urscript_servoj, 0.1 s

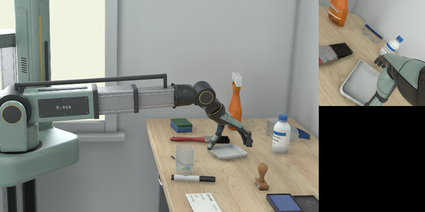R joints -48 93 108 102 7 -56 -15, 504 557 29, 4 -1 -100, 49 87 1, 96, tips 15 -25 115, 21 119 116, 4 119 117, -13 119 114. Torso joints 588. Camera 1401 -981 655, -60 76 -27, 78 62 3
servoj([-0.8398, 1.6265, 0.108, 0.102, 0.1292, -0.9816, -0.2691])
rq_move(0)
set_thumb([0.015, -0.025, 0.115])
set_index([0.021, 0.119, 0.116])
set_middle([0.004, 0.119, 0.117])
set_ring([-0.013, 0.119, 0.114])
set_torso([0.588])

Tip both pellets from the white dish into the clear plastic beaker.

servoj([-0.8400, 1.7110, 0.110, 0.105, 0.1225, -1.0645, -0.2564])
set_thumb([0.015, -0.026, 0.115])
